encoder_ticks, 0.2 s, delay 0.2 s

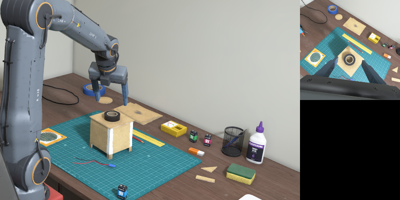R joints -16 -1 121 10 34 -21, 591 173 223, 40 22 -89, 49 -87 0, 95. Torso joints 502. Camera -585 -998 937, 71 59 -39, 67 -74 8
1868,2039,3424,2166,2436,1812,95,502

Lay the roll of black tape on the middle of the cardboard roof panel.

1872,2007,3412,2158,2481,1820,95,502
